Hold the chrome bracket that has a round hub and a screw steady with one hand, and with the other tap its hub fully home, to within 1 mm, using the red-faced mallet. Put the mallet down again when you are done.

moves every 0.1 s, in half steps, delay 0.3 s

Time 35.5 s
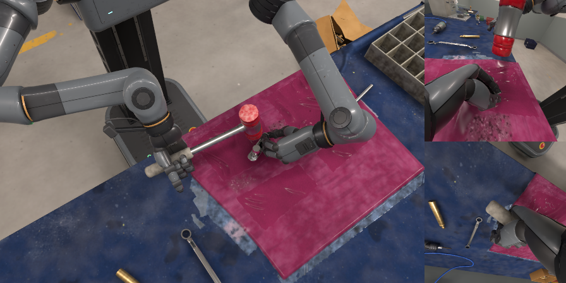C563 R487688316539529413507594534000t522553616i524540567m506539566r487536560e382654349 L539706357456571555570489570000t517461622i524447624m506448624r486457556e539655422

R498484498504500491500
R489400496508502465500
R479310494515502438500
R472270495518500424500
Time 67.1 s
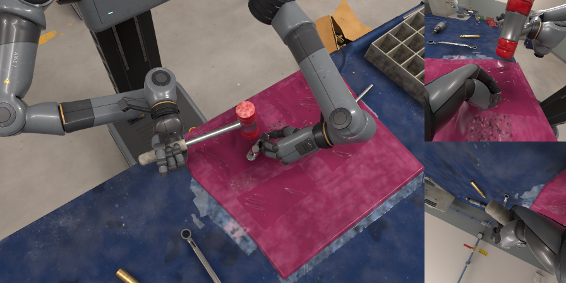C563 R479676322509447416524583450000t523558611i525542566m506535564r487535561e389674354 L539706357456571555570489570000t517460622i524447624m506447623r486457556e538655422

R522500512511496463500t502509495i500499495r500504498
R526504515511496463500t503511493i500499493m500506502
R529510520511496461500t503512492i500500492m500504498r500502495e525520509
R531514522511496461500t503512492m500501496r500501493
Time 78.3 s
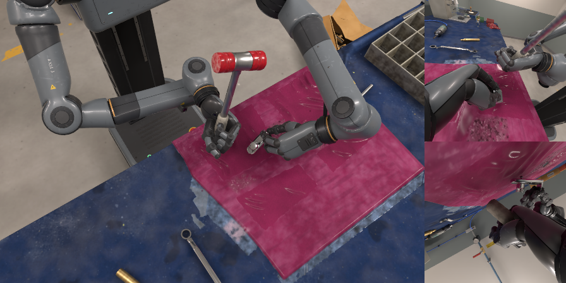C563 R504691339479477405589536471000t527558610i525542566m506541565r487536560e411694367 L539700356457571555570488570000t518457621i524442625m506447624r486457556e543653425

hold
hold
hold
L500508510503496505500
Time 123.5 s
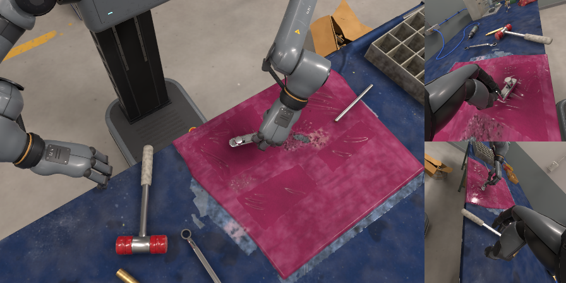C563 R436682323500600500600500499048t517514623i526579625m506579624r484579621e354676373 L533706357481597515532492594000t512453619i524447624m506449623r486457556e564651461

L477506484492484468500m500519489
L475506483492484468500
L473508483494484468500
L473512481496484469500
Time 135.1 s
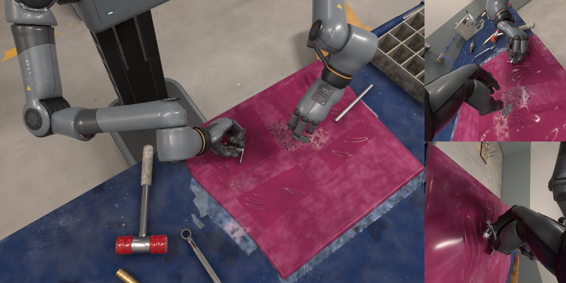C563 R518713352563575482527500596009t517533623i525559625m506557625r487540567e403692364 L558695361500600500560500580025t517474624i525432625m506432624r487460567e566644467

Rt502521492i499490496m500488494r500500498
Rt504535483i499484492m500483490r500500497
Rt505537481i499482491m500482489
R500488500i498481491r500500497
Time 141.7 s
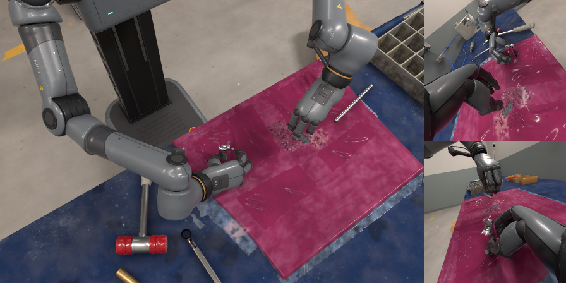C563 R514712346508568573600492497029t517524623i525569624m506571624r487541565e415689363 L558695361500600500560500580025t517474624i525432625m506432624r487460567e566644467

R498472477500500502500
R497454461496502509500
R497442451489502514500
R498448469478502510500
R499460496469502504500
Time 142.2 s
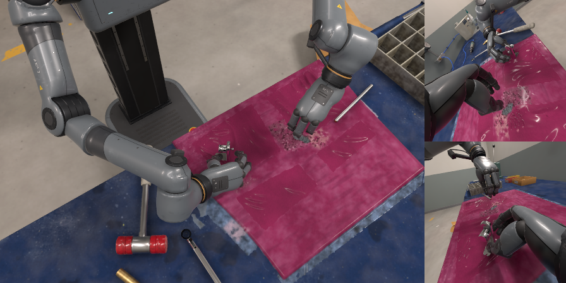C563 R513710345507568573600492497028t517524623i525569624m506569625r487541566e416687362 L558695361500600500560500580025t517474624i525432625m506432624r487460567e566644467

R500466510465500504500
R500466510463500501500
R501472516463500501500
R500480520465500502500
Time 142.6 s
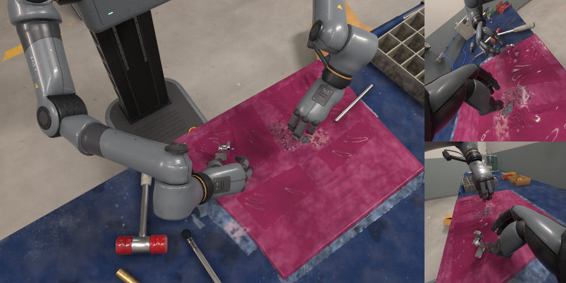C563 R513699337503579562600500496028t517524623i526569624m506569625r487541567e416680357 L558695361500600500560500580025t517474624i525432625m506432624r487460567e566644467

R500482524465500502500
R501482527463500501500
R501486527463500501500
R501490529465500502500
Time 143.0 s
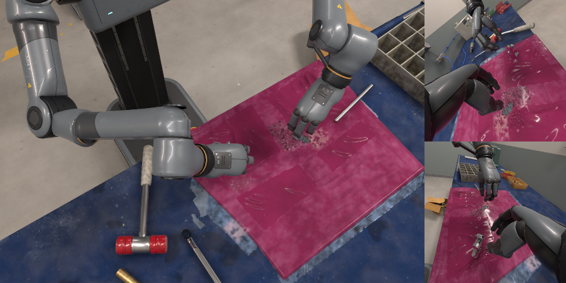C563 R513694339502593537600500496028t517524623i525569624m506569625r487541567e412679356 L558695361500600500560500580025t517474624i525432625m506432624r487460567e566644467

R500496531465500502500
R502498531465498502500
R502500533465498504500
R500500533463500503500
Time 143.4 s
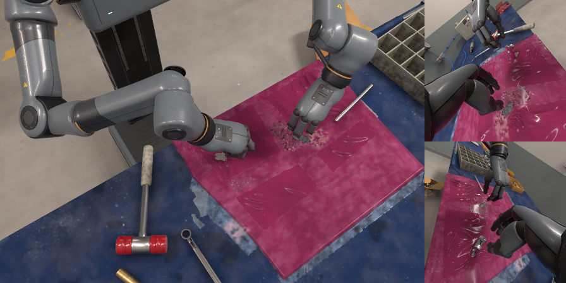C563 R513691344501599510600500495028t517524623i526569624m506569625r487541567e409679355 L558695361500600500560500580025t517474624i525432625m506432624r487460567e566644467

R501506529463500501500
R501512527465500502500
R501516527465500502500
R501518527463500501500
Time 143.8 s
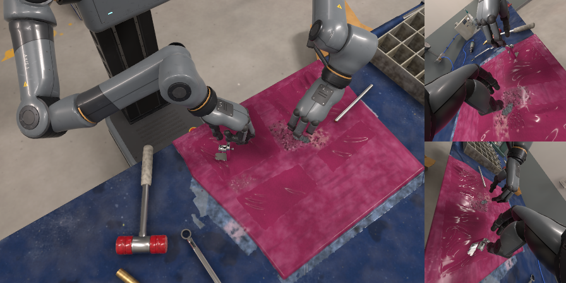C563 R513690350499598482600501496028t517524623i526569624m506569625r487541567e408678355 L558695361500600500560500580025t517474624i525432625m506432624r487460567e566644467

R502518525463500501500
R502520521465500502500
R501524516465500502500
R499528514463500501500
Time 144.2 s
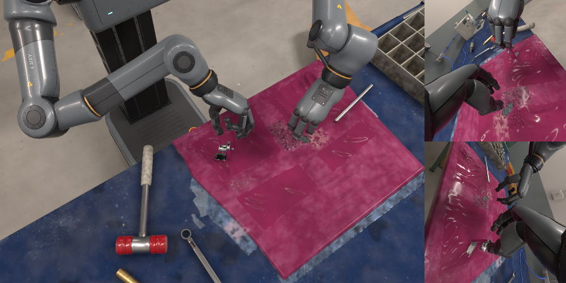C563 R514693355498590456600500495028t517524623i526569624m506569625r487541567e409679355 L558695361500600500560500580025t517474624i525432625m506432624r487460567e566644467

R499528514463500501500
R502528513465500502500
R501530504465500504500
R501532496463500503500
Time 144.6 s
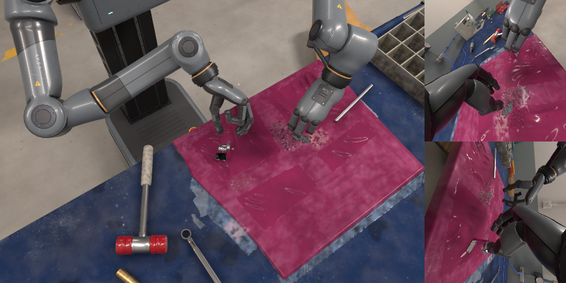C563 R514698358497574433600500495028t517524623i526569624m506569625r487541567e411680356 L558695361500600500560500580025t517474624i525432625m506432624r487460567e566644467

R499534494463500501500
R498532491467500502500
R499518494482500501500e506496499
R500506500494500501500
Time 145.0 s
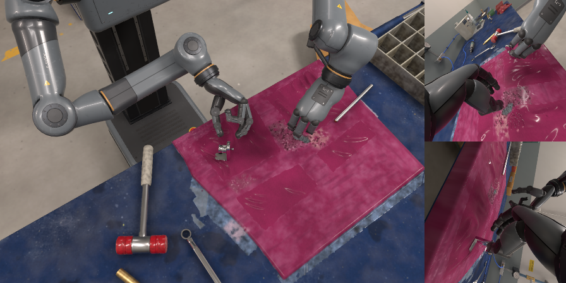C563 R514703358496552415600500495028t517524623i525569624m506569625r487541567e414681358 L558695361500600500560500580025t517474624i525432625m506432624r487460567e566644467

hold
hold
R501506486
R501514472
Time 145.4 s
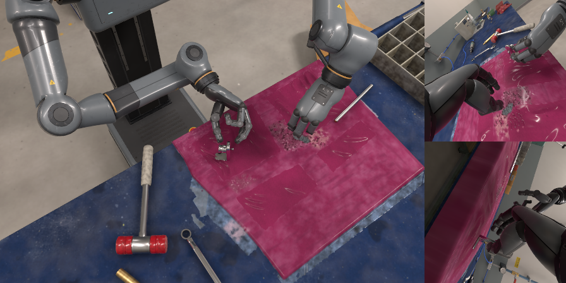C563 R514707357495538408600500495028t517524623i525569624m506569625r487541567e415681358 L558695361500600500560500580025t517474624i525432625m506432624r487460567e566644467

R499516471
R500510478
R499508484
R499506486
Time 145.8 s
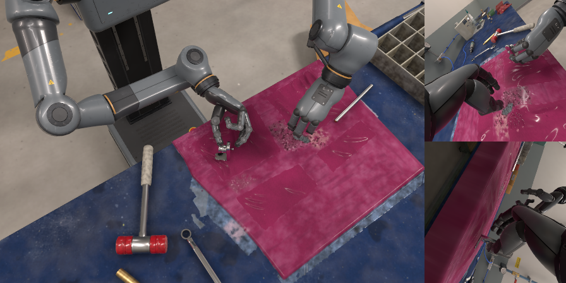C563 R514709354495538408600501495028t517524623i526569624m506569625r487541567e414681358 L558695361500600500560500580025t517474624i525432625m506432624r487460567e566644467

R499504492
hold
hold
hold
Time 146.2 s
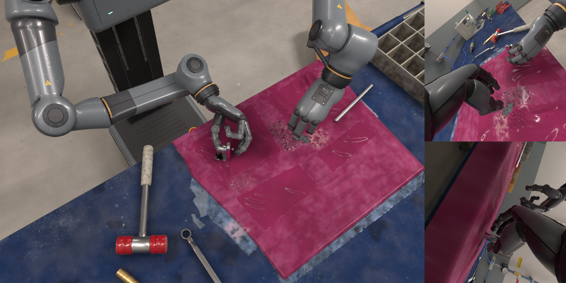C563 R514711350495538408600501495028t517524623i525569624m506569625r487541567e412681357 L558695361500600500560500580025t517474624i525432625m506432624r487460567e566644467

Rt500504500i500496500m500495500
hold
Ri500496500m500495500
Rt500503500i500495500m500494500
Rt500503500m500495500
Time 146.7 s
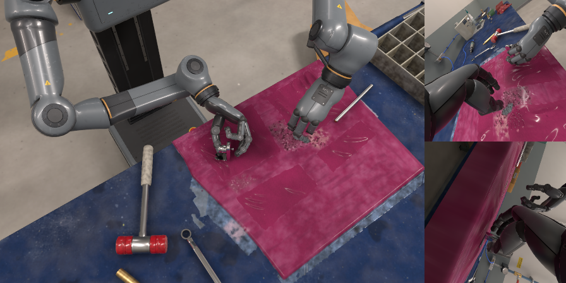C563 R514711350495538408600501495025t517526623i525567625m506567625r487541567e412681357 L558695361500600500560500580025t517474624i525432625m506432624r487460567e566644467

Ri500495500m500494500
Rt500503500i500495500m500494500
Rt500503500i500495500m500494500
Rt500503500i500495500m500494499
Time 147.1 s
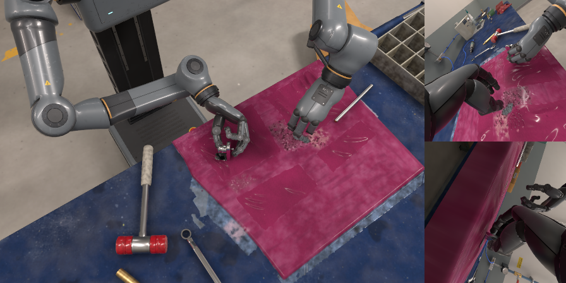C563 R514711350495538408600501495015t517530623i525562625m506560625r487541567e412681357 L558695361500600500560500580025t517474624i525432625m506432624r487460567e566644467

Rt500504500i500495500m500499499
Rt500499500i500495500
Rt500507498i500497499m500495498
Rt502521492i499490495m500488494r500500497
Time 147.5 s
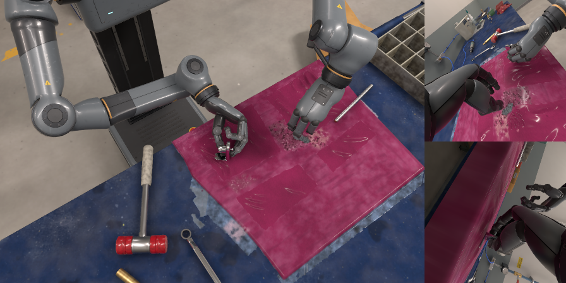C563 R514711350495538408600501495007t517532623i524556625m506555625r487541567e412681357 L558695361500600500560500580025t517474624i525432625m506432624r487460567e566644467

Rt504535484i499484492m500483491
Rt505537482i499482491m500482490
Rm500482490r500500497
Rr500500497
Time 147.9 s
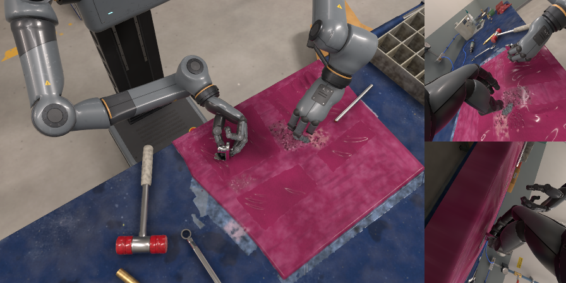C563 R514711350495538408600501495004t517533623i524554624m506553624r487541565e412681357 L558695361500600500560500580025t517474624i525432625m506432624r487460567e566644467

Rm500482489
Rr500500497
hold
hold
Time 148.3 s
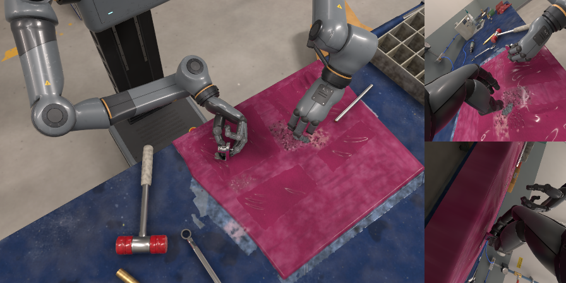C563 R514711350495538408600501495002t517535623i524554624m506553624r487541562e412681357 L558695361500600500560500580025t517474624i525432625m506432624r487460567e566644467

Rr500501497
hold
hold
R500490500
R500480500502500498500r500501499
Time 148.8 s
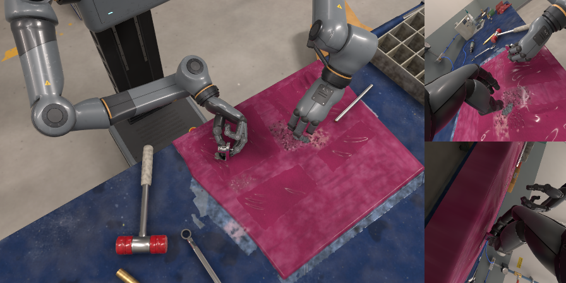C563 R514711350495538408600501495002t517535623i524554624m506553624r487541559e412681357 L558695361500600500560500580025t517474624i525432625m506432624r487460567e566644467

R503480494514498499500
R506488491527494499500
R508490489531492498500
R506492487533494498500e480482488
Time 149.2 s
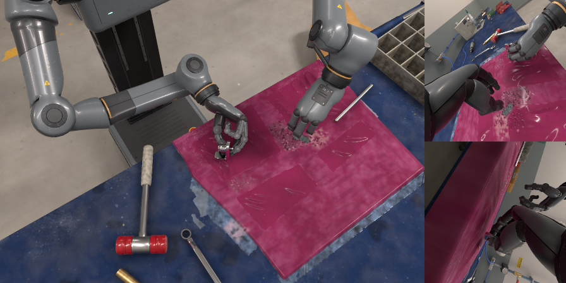C563 R514709350496539408600500495002t517535623i524554624m506553624r487542557e412680357 L558695361500600500560500580025t517474624i525432625m506432624r487460567e566644467

R508492487535494498500
R508490489533492498500
R508492489533492498500
R506494487535492498500
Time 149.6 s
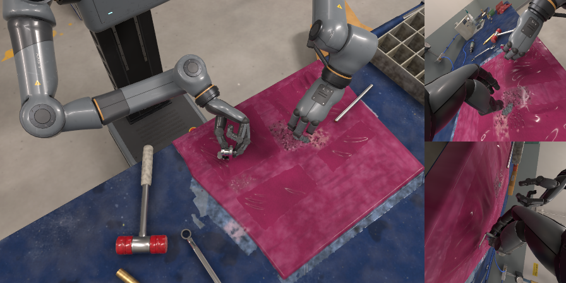C563 R516708348500558419600500500002t517535623i524554624m506553624r486543556e408677355 L558695361500600500560500580025t517474624i525432625m506432624r487460567e566644467

R509494485535492500500
R509494485535492500500
R509494485535492500500
R507494485533492500500
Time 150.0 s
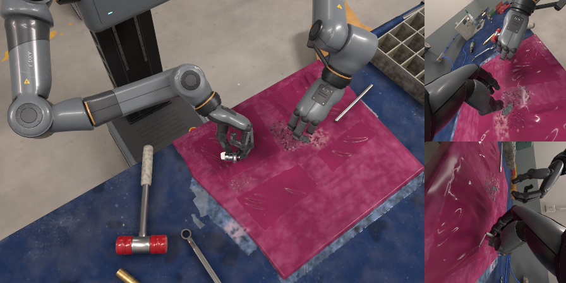C563 R518707346505578437600498505002t517535623i524554624m506553624r486543556e404674353 L558695361500600500560500580025t517474624i525432625m506432624r487460567e566644467

R509496485532492502500
R508498487534492502500
R509498485534492502500
R509500485534492502500
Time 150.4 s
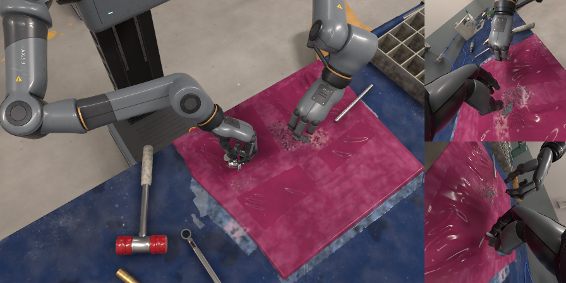C563 R520707343507590457599497510002t517535623i524554624m506553624r486543556e403670351 L558695361500600500560500580025t517474624i525432625m506432624r487460567e566644467

R511500486534492504500
R509502485534492504500
R509502485534492504500
R511504486534492504500
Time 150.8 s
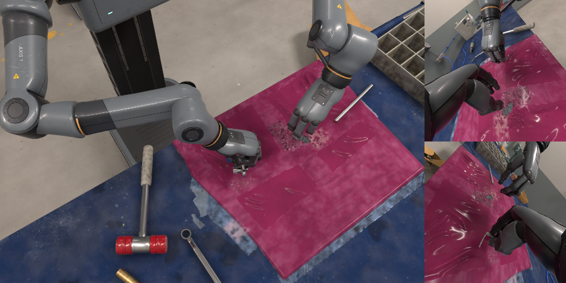C563 R522707341508598482599495515002t517535623i524554624m506553624r486543556e406666350 L558695361500600500560500580025t517474624i525432625m506432624r487460567e566644467

R511504484531490506500
R511506486531490506500
R511508486533492506500t506535482m500481488
R508508487531492506500
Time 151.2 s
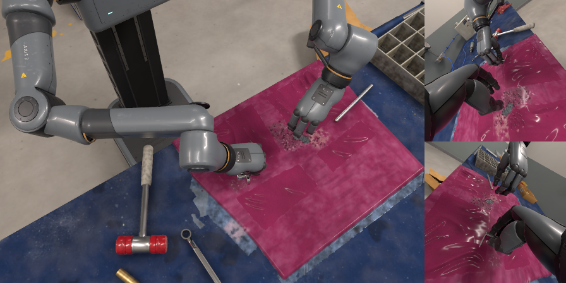C563 R524708338504599512598493521002t517535623i524554624m506553624r486543556e413665350 L558695361500600500560500580025t517474624i525432625m506432624r487460567e566644467

R505504493518494503500
hold
hold
hold
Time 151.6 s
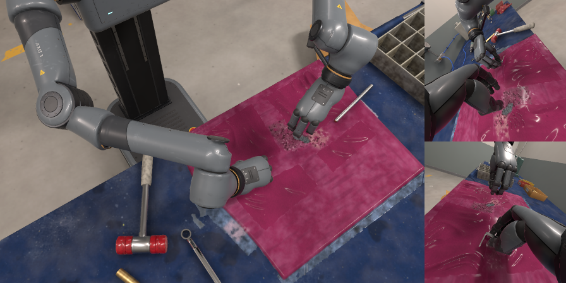C563 R526710336498593537596491526002t517535623i524554624m506553624r486543556e427664354 L558695361500600500560500580025t517474624i525432625m506432624r487460567e566644467

hold
R498504502
R497508506
R497508506
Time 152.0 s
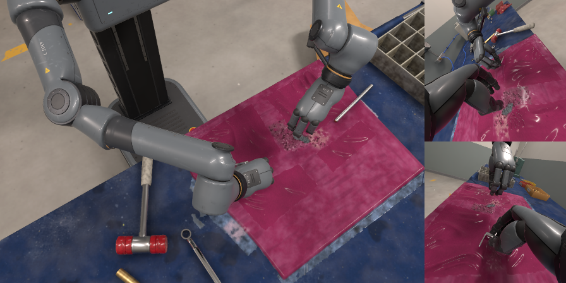C563 R526710336498592538596491527002t517535623i524554624m506553624r486543556e429663354 L558695361500600500560500580025t517474624i525432625m506432624r487460567e566644467

R498506502
hold
hold
hold
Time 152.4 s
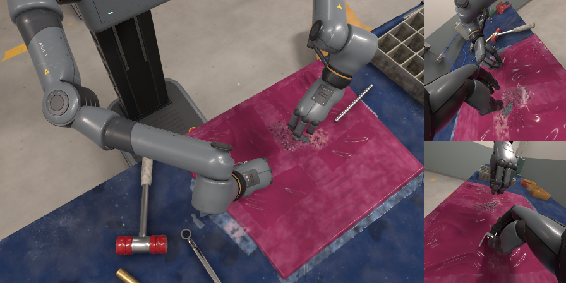C563 R526712337498592538596492527002t517535623i524554624m506553624r486543556e428665354 L558695361500600500560500580025t517474624i525432625m506432624r487460567e566644467

hold
R500500500
R500502500
hold
hold
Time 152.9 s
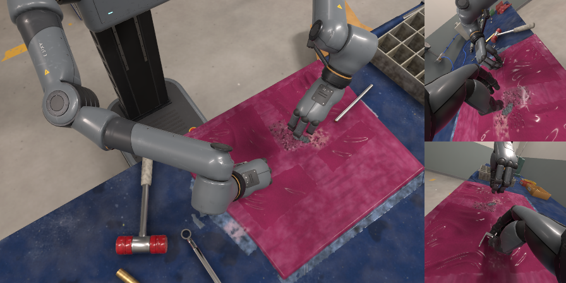C563 R526712337498592538596492527002t517535623i524554624m506553624r486543556e428665354 L558695361500600500560500580025t517474624i525432625m506432624r487460567e566644467

hold
Rt503519493i499491496m500490494
Rt499500500i500499500m500499500
Rt500499500i500501500m500501500
Rt500499500i500501500m500502500
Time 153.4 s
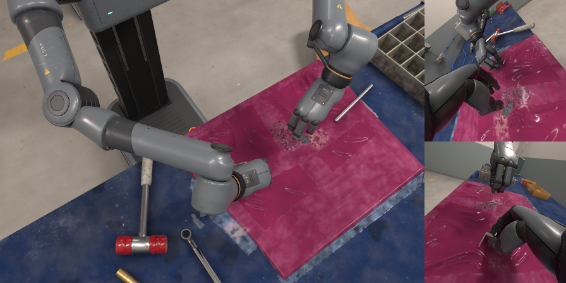C563 R526713337498592538596492527002t517535623i524554624m506553624r486543556e428665354 L558695361500600500560500580025t517474624i525432625m506432624r487460567e566644467

Rt500499500i500502500m500502500
Rt500498500i500503500m500503500
Rt500492500i501511500m500511500r500499504
R500500502t500489500i501513500m500514500r500499505
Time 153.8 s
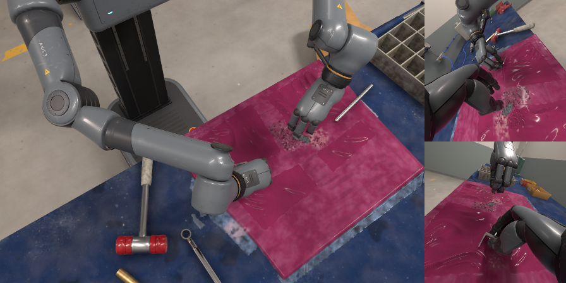C563 R526712337498592538596492527007t517532623i524556625m506555624r486543556e428665354 L558695361500600500560500580025t517474624i525432625m506432624r487460567e566644467

Rt500493500r500500506
Rr500499506
Rt500501500r500499505
Rr500499504
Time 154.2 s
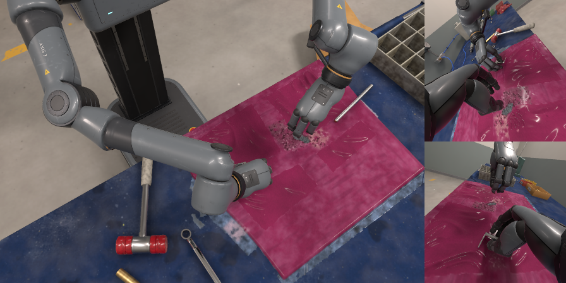C563 R526713337498592538596492527022t517526623i525565625m506564624r487542559e428665354 L558695361500600500560500580025t517474624i525432625m506432624r487460567e566644467

Rr500499502
hold
R500500500
hold
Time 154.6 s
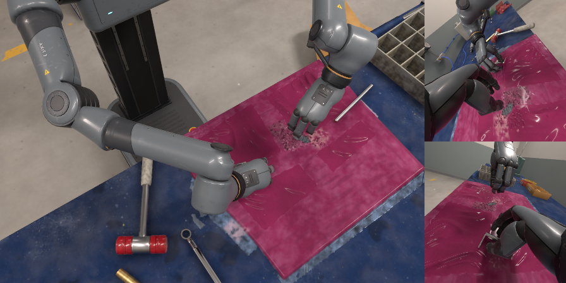C563 R526713337498592538596492527030t517523623i526570625m506570625r487541566e428665354 L558695361500600500560500580025t517474624i525432625m506432624r487460567e566644467

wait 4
R500488498
R499468494e499480492
R500444490
R500426490
R488422490498502500500
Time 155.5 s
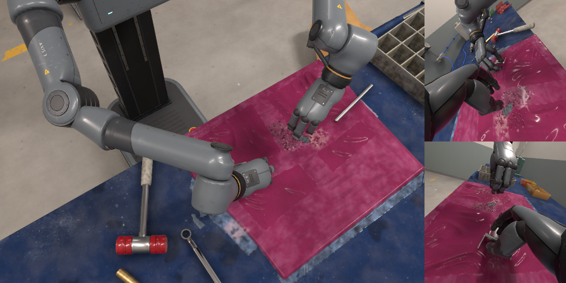C563 R526711336498592538596491527030t517524623i526570625m506570625r487540566e428665354 L558695361500600500560500580025t517474624i525432625m506432624r487460567e566644467

R463434489490506500500
R437448488484508501500
R413460486477512502500e387482475
R403470486473514501500e379482484
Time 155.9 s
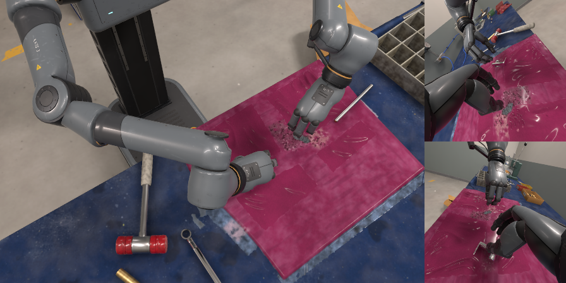C563 R524696334498593536596492525030t517524623i526570625m506570625r487540566e427658352 L558695362499600500560500580025t517474624i525432625m506432624r487460567e566644467

R402474490473512501500e381480496
R406474493473512501500e389478506
R404472491471514503500
R428480493479510502500
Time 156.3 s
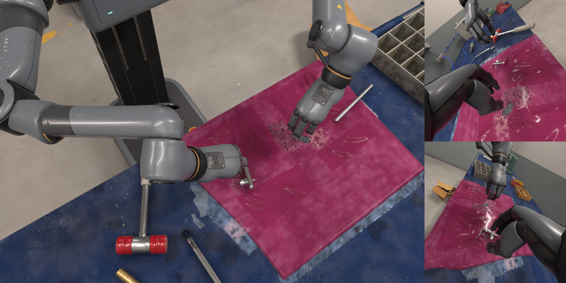C563 R505687330500598518598497517030t517524623i526570625m506570625r487540566e403655347 L558695361500600500560500580025t517474624i525432625m506432624r487460567e566644467

R466490496491504502500
hold
hold
hold
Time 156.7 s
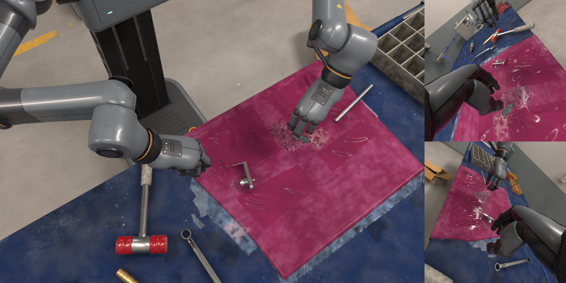C563 R487682327500600500600500509030t517524623i526570625m506570625r487540566e381650349 L558695362500600500560500580025t517474624i525432625m506432624r487460567e566644467

R500500502
hold
R498500502
hold
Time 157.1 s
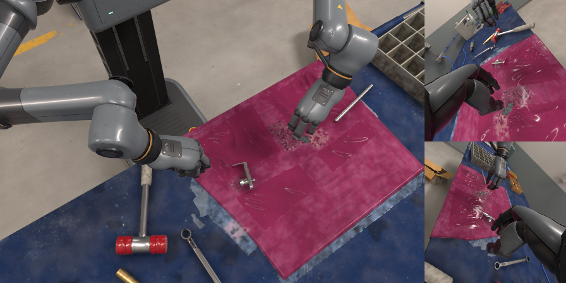C563 R488682327499600500600501509030t517524623i526570625m506570625r487540566e380649349 L558695361500600500560500580025t517474624i525432625m506432624r487460567e566644467

hold
hold
hold
hold
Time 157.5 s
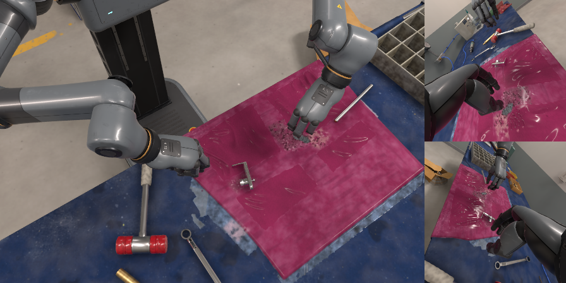C563 R488682327499600500600501509030t517524623i526570625m506570625r487540566e380649349 L558695361500600500560500580025t517474624i525432625m506432624r487460567e566644467

hold
hold
hold
hold
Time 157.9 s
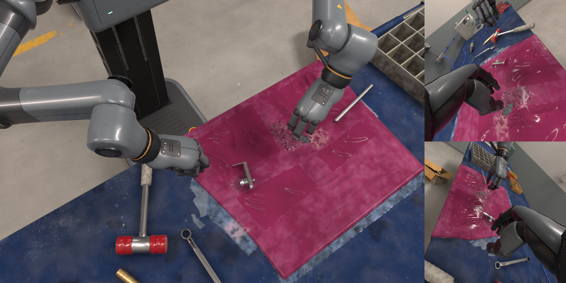C563 R488682327499600500600501509030t517524623i526570625m506570625r487540566e380649349 L558695361500600500560500580025t517474624i525432625m506432624r487460567e566644467

hold
hold
hold
hold
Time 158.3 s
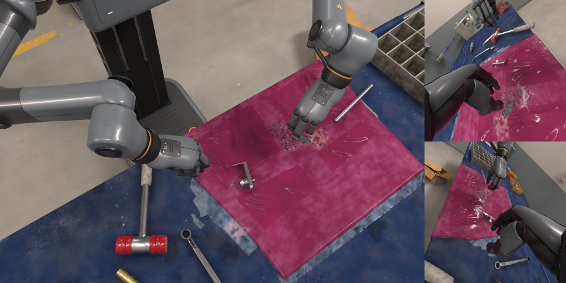C563 R488682327499600500600501509030t517524623i526570625m506570625r487540566e380649349 L558695361500600500560500580025t517474624i525432625m506432624r487460567e566644467

done
